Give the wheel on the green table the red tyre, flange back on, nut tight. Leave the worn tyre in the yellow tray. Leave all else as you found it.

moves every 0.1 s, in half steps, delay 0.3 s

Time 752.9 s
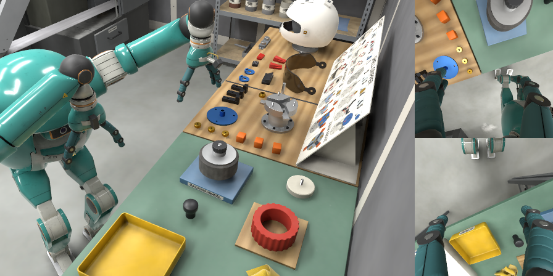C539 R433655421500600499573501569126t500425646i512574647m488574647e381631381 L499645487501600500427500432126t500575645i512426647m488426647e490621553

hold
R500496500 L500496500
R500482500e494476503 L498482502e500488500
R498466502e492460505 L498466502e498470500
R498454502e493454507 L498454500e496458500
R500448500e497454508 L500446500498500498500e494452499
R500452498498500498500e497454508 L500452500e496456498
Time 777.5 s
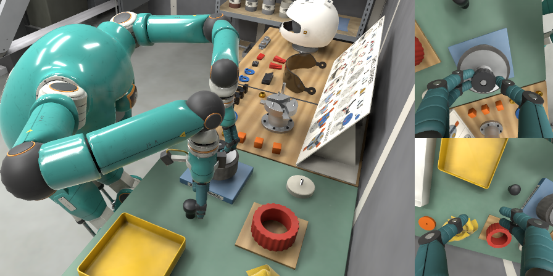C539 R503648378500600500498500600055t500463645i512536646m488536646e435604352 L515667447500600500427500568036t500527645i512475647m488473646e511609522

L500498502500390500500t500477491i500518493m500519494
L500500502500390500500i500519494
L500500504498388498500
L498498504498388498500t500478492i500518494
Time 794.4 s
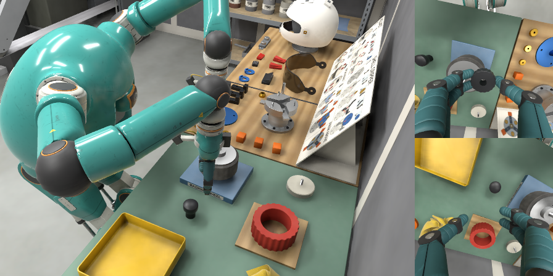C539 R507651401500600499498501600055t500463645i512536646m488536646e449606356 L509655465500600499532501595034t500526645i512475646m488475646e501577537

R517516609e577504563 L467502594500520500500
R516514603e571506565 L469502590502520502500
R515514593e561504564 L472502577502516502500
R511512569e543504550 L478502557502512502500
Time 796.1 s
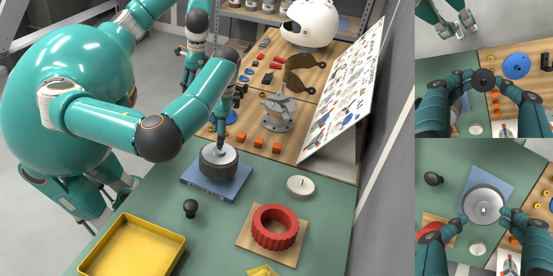C539 R516659447500600500497500600055t500463645i512536646m488536646e482610381 L496656504500600500559500581034t500526645i512475646m488475646e493578577

R498530500
R498510500
hold
Rt500504500i500496500m500496500
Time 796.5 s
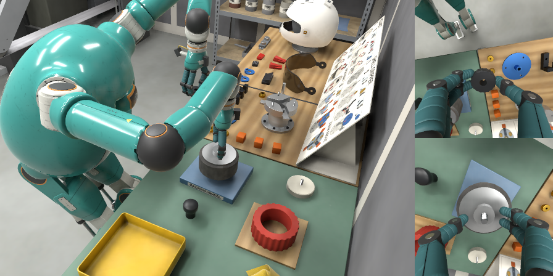C539 R516670447500600499497501600055t500463645i512536646m488536646e483615381 L496656504500600500559500581034t500526645i512475646m488475646e493578577

Rt500505500i500495500m500495500
Rt500505500
Rt500505500i500495500m500495500
Rt500505500i500495500m500495500
Rt500505500i500495500m500495500
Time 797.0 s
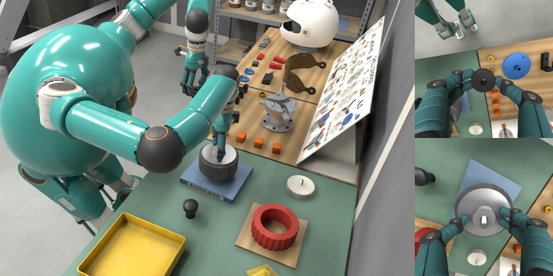C539 R516670447500600500497500600048t500466645i512532646m488532646e483615381 L496656504500600500559500581034t500526645i512475646m488475646e493578577

Rt500505500i500495500m500495500
Rt500505500i500495500m500495500
Rt500501500i500495500m500495500
Rt500501500i500499500m500499500
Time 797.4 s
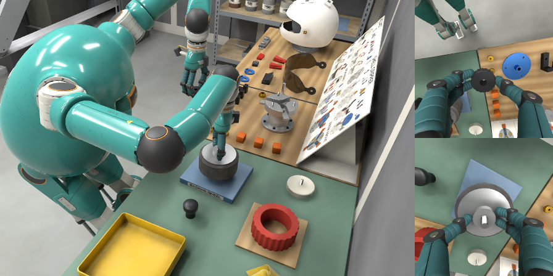C539 R516670447500600499497501600039t500471645i512527646m488527646e483615381 L496656504500600500559500581034t500526645i512475646m488475646e493578577

Rt500510497i500494498m500494498
Rt500520493i500488496m500487496
Rt500525490i500483494m500483494
Rm500483494
Ri500482494m500482494
Rt500521492i500484495m500484495
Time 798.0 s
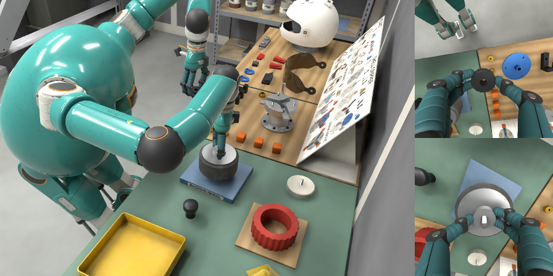C539 R516670447500600499497501600032t500475645i512523646m488524646e483615381 L496656504500600500559500581034t500526645i512475646m488475646e493578577

Rt500516495i500488497m500487497
R500496500
R500480500
R502458500m500487496
R502438498
R499432488t500517494i500487496m500486495e490460497
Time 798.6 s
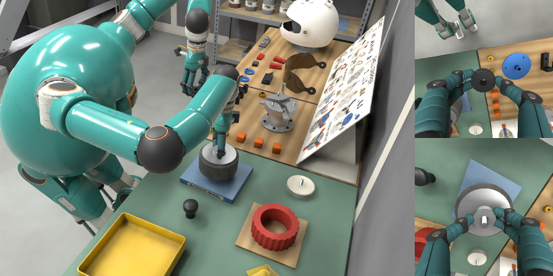C539 R516669447500600500497500600031t500475645i512523646m488524647e483615381 L496656504500600500559500581034t500526645i512475646m488475646e493578577

R497452454t500520493i500485495m500484495
R496480416t500522492i500483494m500482494
R494498396t500523491i500482494m500481494
R493500394
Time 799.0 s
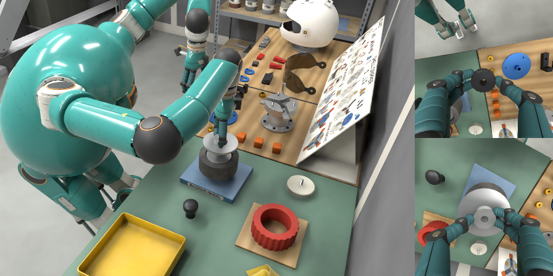C539 R516657445500600500497500600031t500475645i512523646m488524646e481609381 L496656504500600500559500581034t500526645i512475646m488475646e493578577

R494502396500500500500
R494504396e433496450
R493504394e431496455
R494506396e434500460
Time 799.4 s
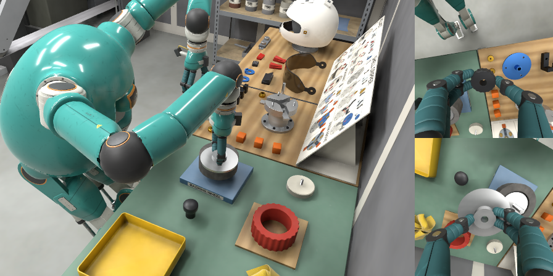C539 R515656422500600500497500600031t500476645i512523646m488524646e469609368 L496656504500600500559500581034t500526645i512475646m488475646e493578577

R495530408e445504469
R496558424e455510476
R497580452
R498596478
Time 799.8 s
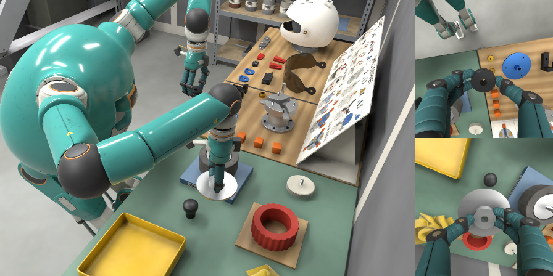C539 R513658400500600500497500600031t500475645i512523646m488524646e454609358 L496656504500600500559500581034t500526645i512475646m488475646e493578577

R499602492500500498500
R500596498
R500576500
R500554502
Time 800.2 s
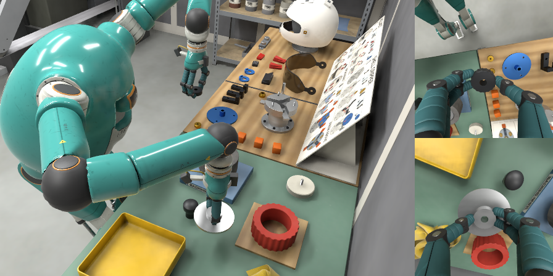C539 R512680391500600500497500600031t500475645i512523646m488524646e448615354 L496656504500600500559500581034t500526645i512475646m488475646e493578577

R500536502
R498524500t500517494i500487496m500486495
R500512500t500506499i500495499m500495499
R500502500t500499500i500501500m500501500
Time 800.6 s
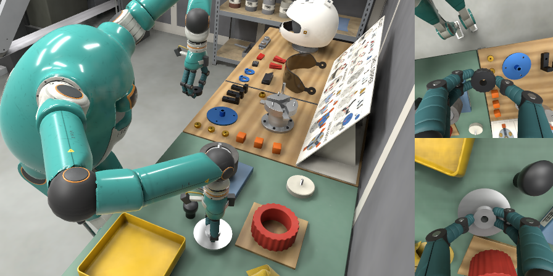C539 R512692391500600500497500600031t500475645i512523646m488524646e449619354 L496656504500600500559500581034t500526645i512475646m488475646e493578577

Rt500498500i500502500m500502500
R500502500t500497500i500503500m500503500
Rt500496500i500504500m500504500
Rt500491500i500510500m500509500
Rt500490500i500510500m500509500
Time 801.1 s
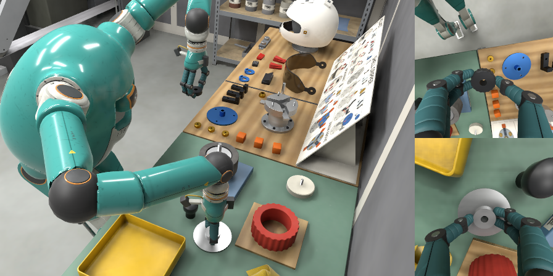C539 R512694391500600500497500600035t500473645i512525646m488526647e449620354 L496656504500600500559500581034t500526645i512475646m488475646e493578577

R500498500i500507500
R500476500t500487500i500513500m500513500
R500446500t500482500i500517500m500517500
R500418500t500480500i500521500m500521500e492464501 Le500498500
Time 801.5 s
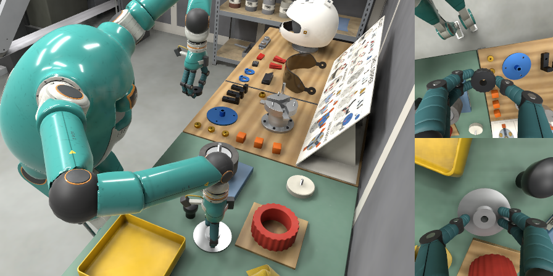C539 R512694391500600500497500600054t500464645i512535646m488535646e449620354 L496656504500600500559500581034t500526645i512475646m488475646e493578577

R500400500t500478500i500520500m500522500
R501394508t500477500i500520500m500519500
R502398518t500486501i500512501
R503414546i500509500m500510500
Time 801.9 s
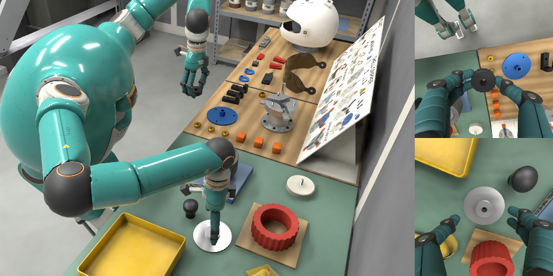C539 R512681391501600500497500600092t500445645i512554647m488554647e448616354 L496656504500600500559500581034t500526645i512475646m488475646e493578577

R504436576t500496499i500506499
R506462596t500498499i500504499e560488534
R508480604
R507492608500500502500
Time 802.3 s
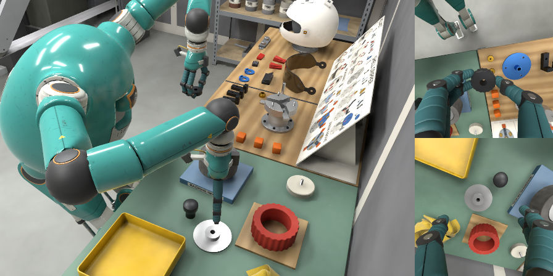C539 R512660398501600500497500600126t500427646i512571647m488573647e450610355 L496656504500600500559500581034t500526645i512475646m488475646e493577576

R505498608
R507500608
R507502606e567498564
R506518596e556502561
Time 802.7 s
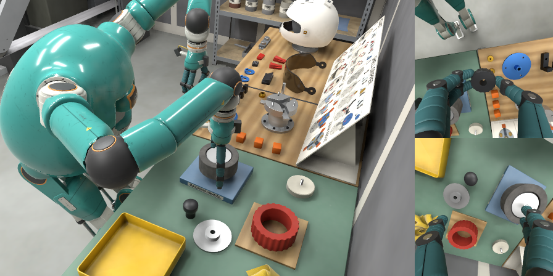C539 R515656424500600500497500600126t500425645i512574646m488574647e468609367 L496656504500600500559500581034t500526645i512475646m488475646e493578577

R504534580e545512552
R503544548e527518529
R500544518
R500530502
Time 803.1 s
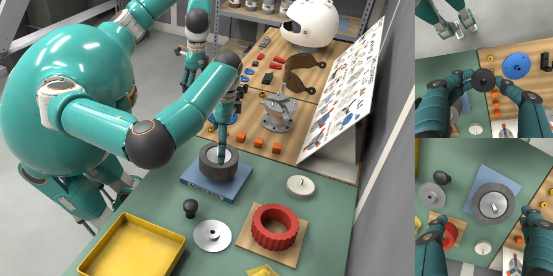C539 R516659443500600499497501600126t500425645i512574646m488574647e478609377 L496656504500600500559500581034t500526645i512475646m488475646e493577576

R500510500
R500502500
hold
R500502498
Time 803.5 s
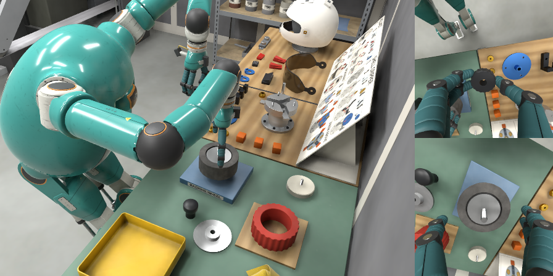C539 R516666447500600500497500600126t500425645i512574646m488574647e482613381 L496656504500600500559500581034t500526645i512475646m488475646e493578577

R500518498
R500538500
R500548500
R500544500
R498526500
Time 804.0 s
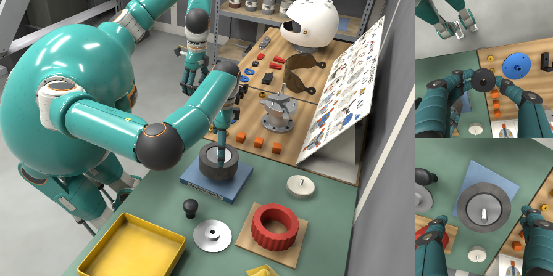C539 R516668447500600500497500600126t500425645i512574646m488574647e482614380 L496656504500600500559500581034t500526645i512475646m488475646e493578577

R498510500
hold
Rt500504500i500496500m500496499
Rt500506500i500495500m500495499
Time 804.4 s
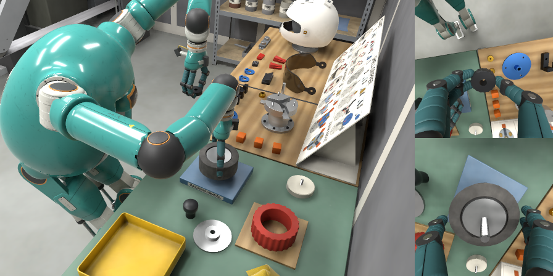C539 R516677447500600500497500600126t500425645i512574646m488574647e483618380 L496656504500600500559500581034t500526645i512475646m488475646e493578577

Ri500495500
Rt500504500i500495500m500496500
Rt500503500i500495500m500495500
Rt500503500i500495500m500495500
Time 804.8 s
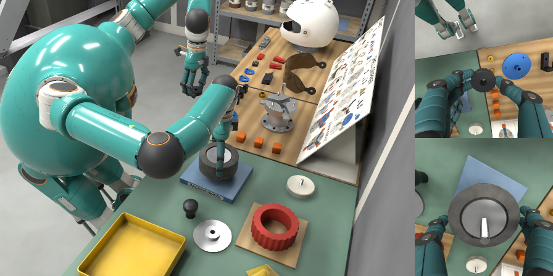C539 R516677447500600500497500600124t500429645i512570647m488570647e483618380 L496656504500600500559500581034t500526645i512475646m488475646e493578577

Rt500503500i500495500m500495500
Rt500500501i500499500m500499500
Rt500508503i500493502m500493502
Rt500519504i500485503m500485503
Rt500527503i500478503m500478503
hold
Rt500527502i500478502m500478502
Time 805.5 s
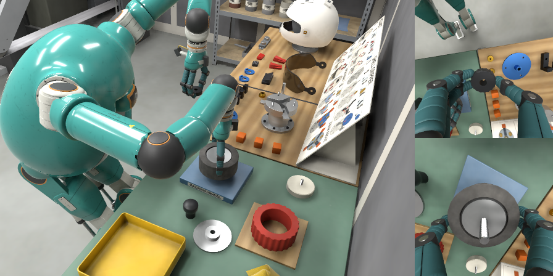C539 R516677447500600500497500600113t500434646i512564647m488564647e483618380 L496656504500600500559500581034t500526645i512475646m488475646e493578577

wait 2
R500482500
R500462500
R502432500
R500410498
R497396494e492448503
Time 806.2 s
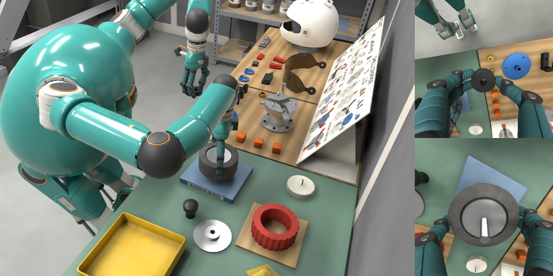C539 R516676447500600500497500600110t500436647i512563647m488564647e483618380 L496656504500600500559500581034t500526645i512475646m488475646e493578577

R490400483e483448496
R469438453e462468464
R448478421e437486434
R438500406e420496422
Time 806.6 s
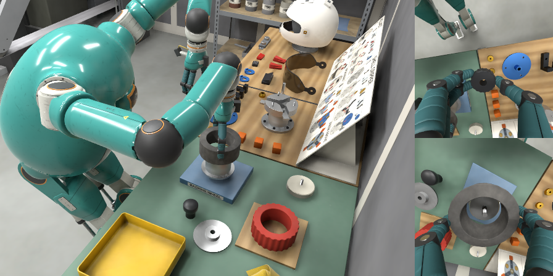C539 R516658446500600500497500600110t500436647i512563647m488564647e481609381 L496656504500600500559500581034t500526645i512475646m488475646e493578577

R436500404
R438500406
R438502406
R438502406
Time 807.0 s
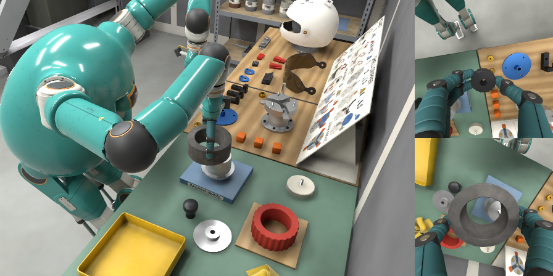C539 R506650432501600500497500600110t500436647i512563647m488564647e469605368 L496656504500600500559500581034t500526645i512475646m488475646e493578577

R438500406
R438500406
R438500408
R440502406
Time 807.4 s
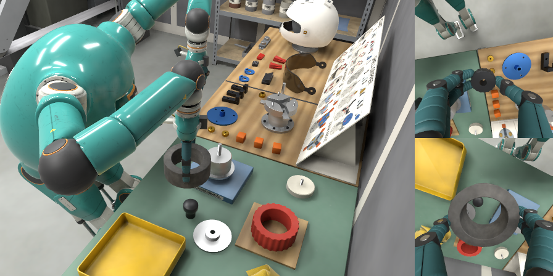C539 R492651411500600500497500600110t500436647i512563647m488564647e445604355 L496656504500600500559500581034t500526645i512475646m488475646e493577577

R440506408e374484509
R443522409e383488516
R447542417e402490522
R459566436t500525501i500477502m500477502e432490519
